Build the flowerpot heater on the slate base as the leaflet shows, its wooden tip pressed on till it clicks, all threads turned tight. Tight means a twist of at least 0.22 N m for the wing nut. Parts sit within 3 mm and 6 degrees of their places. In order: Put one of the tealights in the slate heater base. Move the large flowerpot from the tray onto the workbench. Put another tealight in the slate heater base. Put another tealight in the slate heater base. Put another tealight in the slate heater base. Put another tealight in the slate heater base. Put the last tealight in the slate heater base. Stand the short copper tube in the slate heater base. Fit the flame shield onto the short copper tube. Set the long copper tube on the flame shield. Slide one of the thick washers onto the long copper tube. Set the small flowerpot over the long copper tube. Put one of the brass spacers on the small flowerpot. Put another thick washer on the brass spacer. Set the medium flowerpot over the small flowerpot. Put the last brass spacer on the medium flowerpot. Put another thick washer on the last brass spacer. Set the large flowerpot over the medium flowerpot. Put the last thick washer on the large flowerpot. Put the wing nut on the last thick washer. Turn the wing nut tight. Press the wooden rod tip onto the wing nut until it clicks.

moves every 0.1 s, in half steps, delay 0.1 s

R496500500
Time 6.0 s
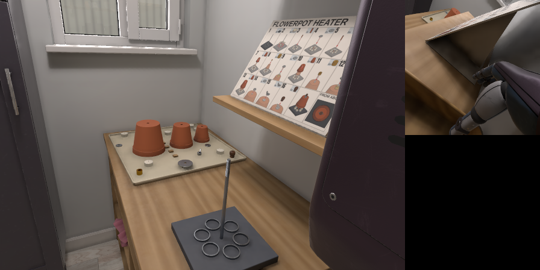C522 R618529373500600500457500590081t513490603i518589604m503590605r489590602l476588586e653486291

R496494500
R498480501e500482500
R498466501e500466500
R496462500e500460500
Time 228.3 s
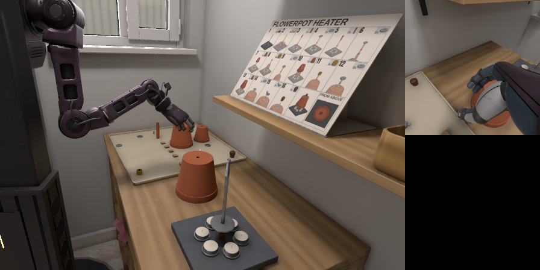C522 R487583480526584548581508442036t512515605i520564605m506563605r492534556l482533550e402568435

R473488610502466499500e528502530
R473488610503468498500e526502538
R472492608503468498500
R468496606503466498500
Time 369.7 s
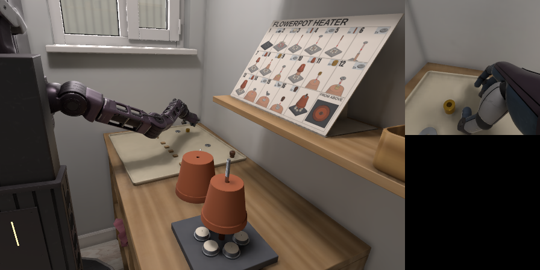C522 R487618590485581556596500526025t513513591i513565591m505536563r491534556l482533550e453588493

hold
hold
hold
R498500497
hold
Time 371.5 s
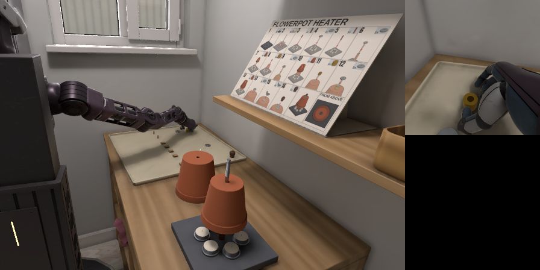C522 R484631600484581556596500527025t513513591i513565591m505536563r491534556l482533550e441587507

hold
R498498497
hold
hold
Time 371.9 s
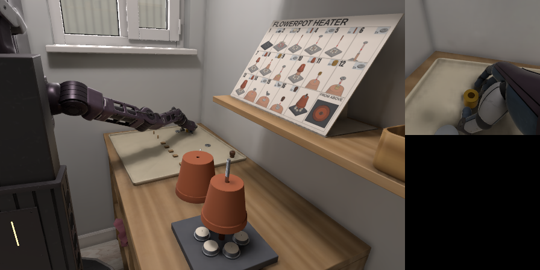C522 R484633600484581556596500527025t513513591i513565591m505536563r491534556l482533550e439587508

R498500497500502500500t500504500i500495500
R496502498
Ri501495500
Rt501502500i501495500
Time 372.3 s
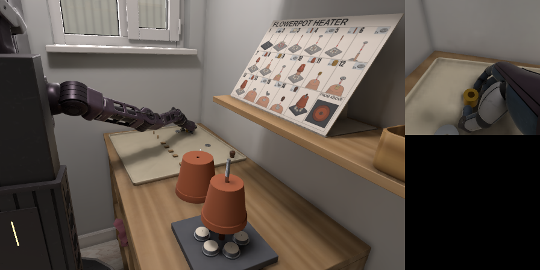C522 R484633600485581556596500526020t513517591i514561591m505536563r491534556l482533550e439587508

Rt501502500i501495500
Rt500502500i500495501
Rt500503500i500495501
Rt500504500i500495500
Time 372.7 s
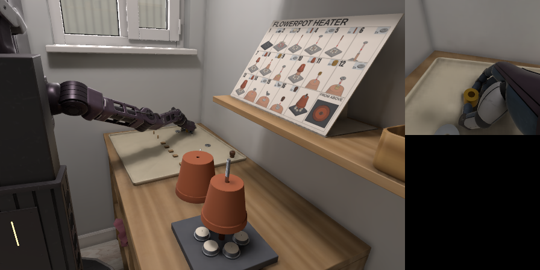C522 R484633600485581557596500526014t514519591i514555592m505536562r491534556l482533550e439587508

Rt501504500i501494500
Rt500500499i500498499
Rt500503498i501496497m500500499r500500499l501500499
Rt500506497i501494496m500500497r500500497l501500498
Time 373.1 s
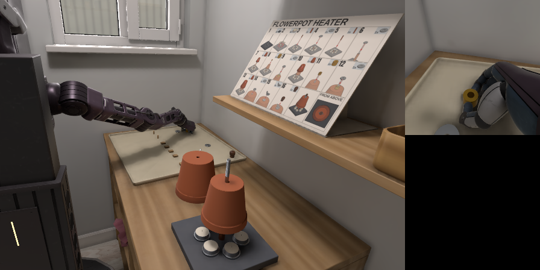C522 R484633600485581557596500526012t514520591i515553592m505536562r491534556l482533550e439587508

Ri501493497
Ri501493497m500500497l501500498
Rm500500497r500500498l501500498
Rr500500498
Rm500500497r500500498l500500498
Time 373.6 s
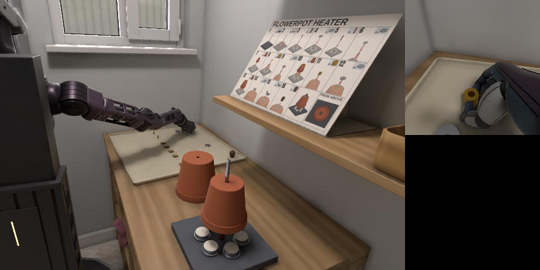C522 R484633600485581557596500526010t514523591i515553592m505537558r492534552l483533547e439587508

hold
Rm500500498r500500498l500500498
Rm500500498r500500498
hold
R498496497
Rm500501499r500501499l500501499
hold
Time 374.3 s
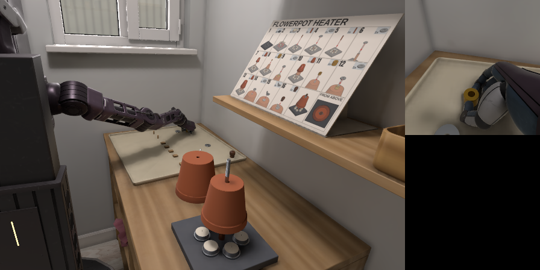C522 R484633600485581556596500526010t514523591i515553592m505537554r492533549l482533544e439587508

hold
R497478495
R497460490r500501499l500501499
R494458469501500502500
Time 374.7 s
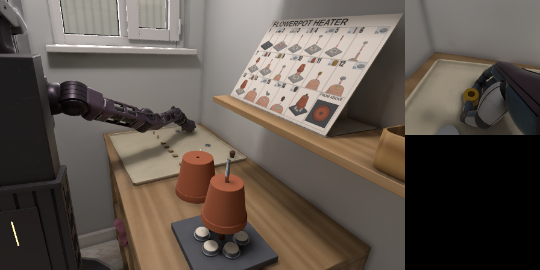C522 R484631600485581557596500526010t514523591i515553592m505538553r492534548l482534544e440588507

R488466442e559520418
R481478414
R475486399499498503500r500501499
R475490395
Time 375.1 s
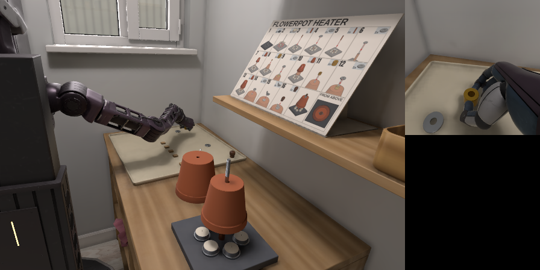C522 R482625586485581557597500526010t514523591i515553592m505538553r492535548l482535543e451592491

R476492394499498503500
R478494393499500503500
R478492393499500503500
R480492392499500503500
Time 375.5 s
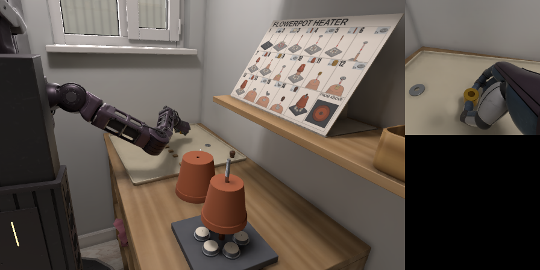C522 R477623564483580557597502526010t514523590i515553592m505538553r492536547l482535543e459595468

R480492392499500503500e490516398
R481494394e486510398
R481494394499500503500e478508397
R480494392e473504396
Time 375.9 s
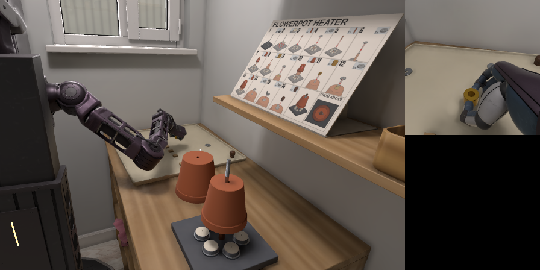C522 R473621542482580557597503526010t514523591i515553592m505538553r492536547l482535543e457599446

R478494393e467498397
R480494396499500503500e462492397
R481494405e451498410
R485496426e449510435
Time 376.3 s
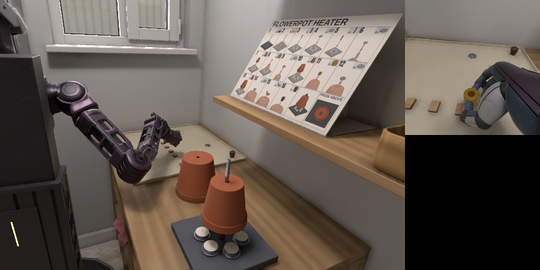C522 R469620520481580557597504526010t514523591i515553592m505538553r492536547l482535543e450599424

R489496449
R494498473
hold
hold
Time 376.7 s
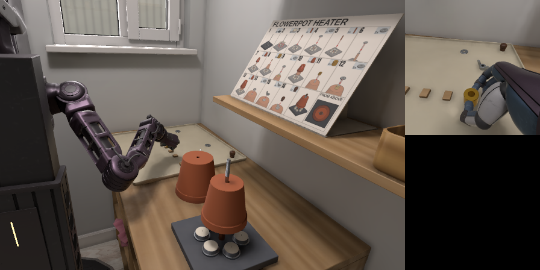C522 R468619510481580557596505526010t514523591i515553592m505538553r492536547l482535543e443600414

hold
R497500502500502500500
hold
R498494501e500496500
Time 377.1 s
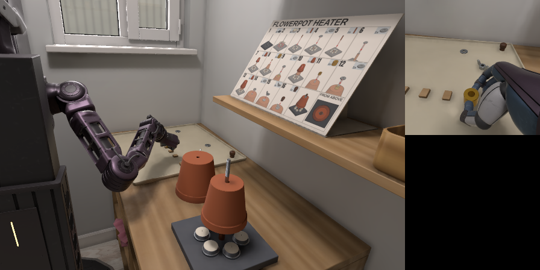C522 R468619510481580557597505525010t514523591i515553592m505538553r492536547l482535543e442600414

R498486501e500484500
R498476501e500474500
R498468501e500466500
R498460501e500460500
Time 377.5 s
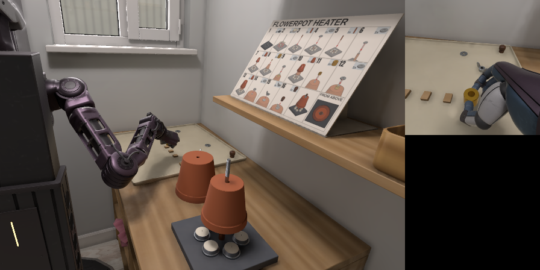C522 R468615510481580557597505525010t514523591i515553592m505538553r492536547l482535543e442597414

R498450501e502454499
R498442501e504450500
R497444499e504450500
R497452502e502454499
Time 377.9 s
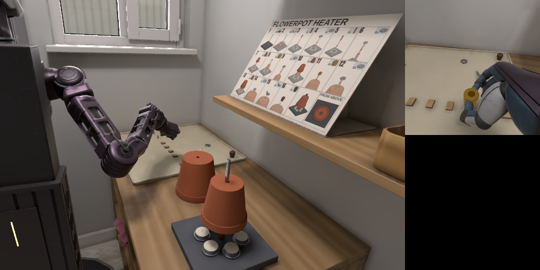C522 R468605510481580557597505525010t514523591i515553592m505538553r492536547l482535543e443588414

R497454502e500456500
R497452502e500454500
R498452501e500454500
R498454501e500454500
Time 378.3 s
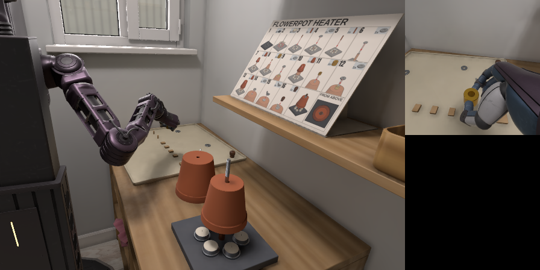C522 R468595510481580557597505525010t514523591i515553592m505538553r492536547l482535543e443578414

R498454501e500454500
R497452502e502454499
R497456502e500456500
R498456501e500456500
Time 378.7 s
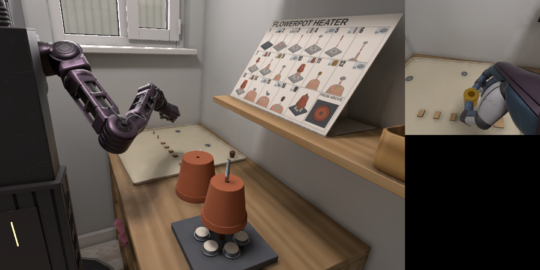C522 R468585510481580557597505525010t514523591i515553592m505538553r492536547l482535543e443568414

R498456501e499456498
R497456499e500456500
R496456500e500456500
R497454502e502456499
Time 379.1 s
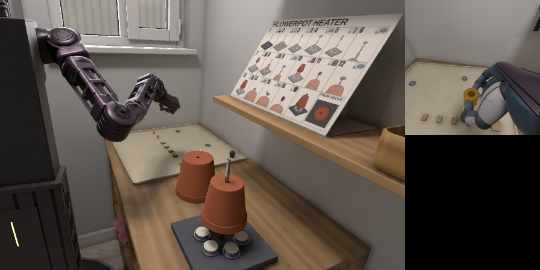C522 R468576510481580557597505525010t514523591i515553592m505538553r492536547l482535543e443559414

R497456502e500456500
R498454501e500454500
R498454501e500454500
R497454502e500454500
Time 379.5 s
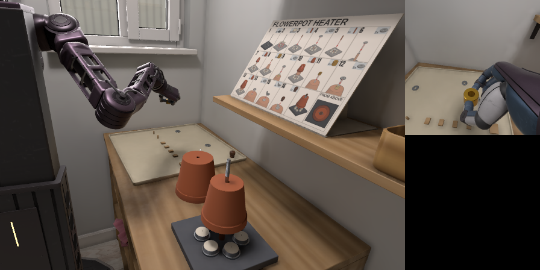C522 R468567510481580557597505525010t514523591i515553592m505538553r492536547l482535543e443549414

R497456502e500454500
R497462502e497458499
R498472501e495466498
R498482501e497480499
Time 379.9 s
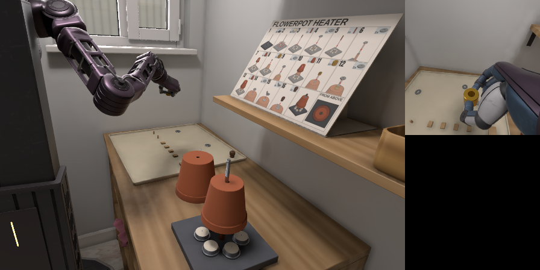C522 R468558510481580557597505525010t514523591i515553592m505538553r492536547l482535543e443540414

hold
hold
hold
Rt499503498i502492495
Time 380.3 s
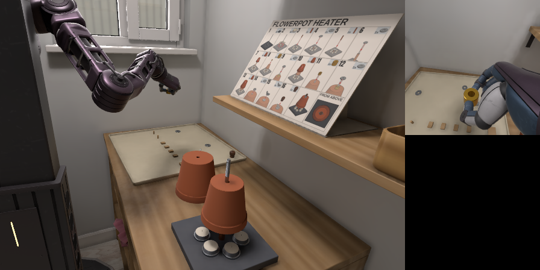C522 R468557510481580557597505525010t514523591i515553592m505538553r492536547l482535543e442538414

hold
hold
B500500496
B500500485
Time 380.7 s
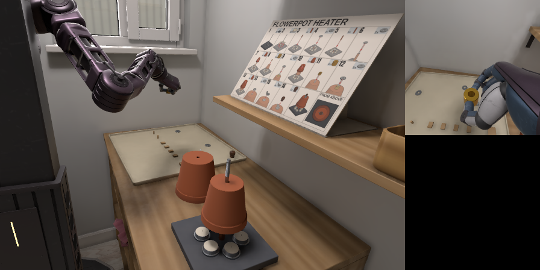C522 R468557510481580557597505525010t514523591i515553592m505538553r492536547l482535543e442538414

B500500469
B500500454
B500500443
B500500435
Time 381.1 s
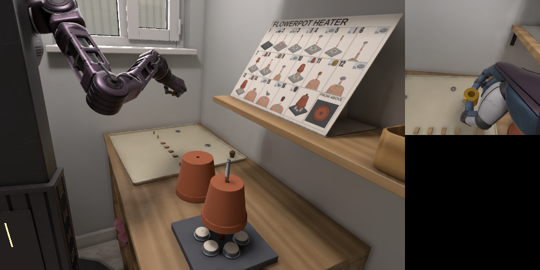C522 R477557498488580559599505514010t514523590i515553592m505538553r492536547l482535543e441538407

B500500432
B500500433
B500500440
B500500451
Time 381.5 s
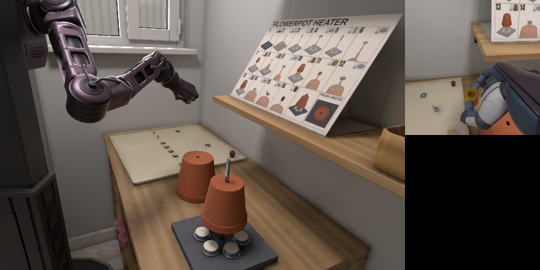C522 R489557473500580560600505494010t514523590i515553592m505538553r492536547l482535543e436537391

B500500464
B500500479
hold
hold
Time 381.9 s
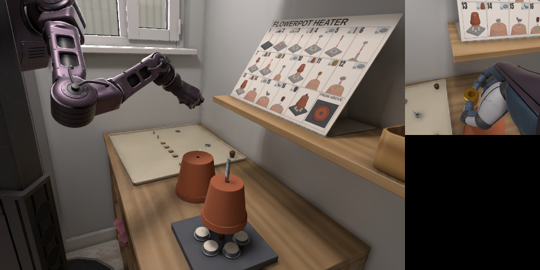C522 R493557461505580560599505485010t514523590i515553592m505538553r492536547l482535543e432538383

hold
hold
hold
R505500484500506500500
R513500465499512498500t501503498i501492496
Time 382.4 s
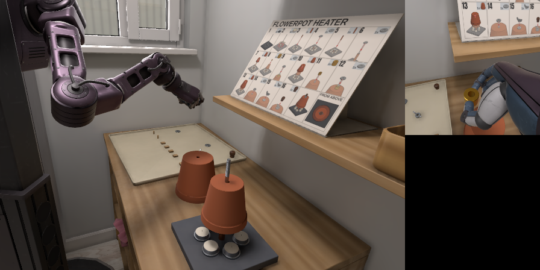C522 R493557461505580560599505485010t514523590i515553592m505538553r492536547l482535543e432538383

R519500441499518498500e463514496
R527502422499522498500e456516495
R530504412499526498500e459504489
R532504406496528498500e468494484
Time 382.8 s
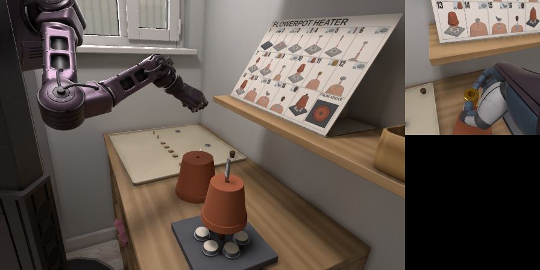C522 R498557449513580558596504473010t515523591i515553592m505538553r492536547l482535543e425539382

R531506404496530498500e471492485
R526506405496530498500
R523506402499526498500e468504495
R517506401499522498500e469510502
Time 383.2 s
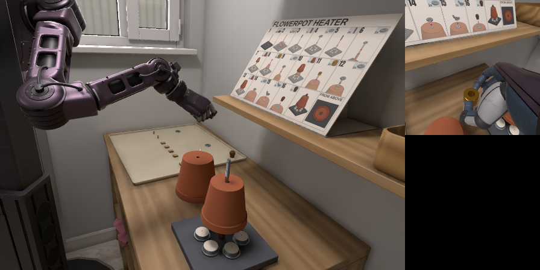C522 R505559429525581553589502454010t515523591i515553592m505538553r492536547l482535543e418538378

R513508401499520498500e469506499
R510508400497518499500e472510504
R506510398496516498500e476506502
R505510400498516497500e481508504
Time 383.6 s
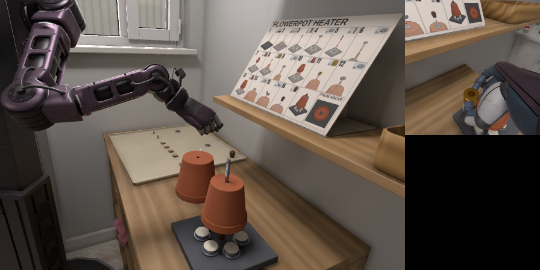C522 R509560407533581549581502442010t515523591i515553592m505538553r492536547l482535543e412539378

R504510401499518498500e489508504
R502508411497516499500e494502501
R502506430497512499500e498496497
R501504453499508498500e501502502
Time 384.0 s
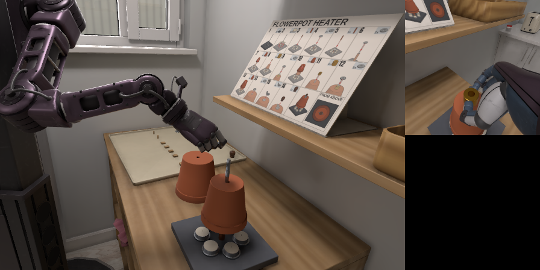C522 R510563386539581544574500433010t515523591i515553592m505538553r492536547l482535543e408540379

R499502478e503506505
R498500497
hold
hold
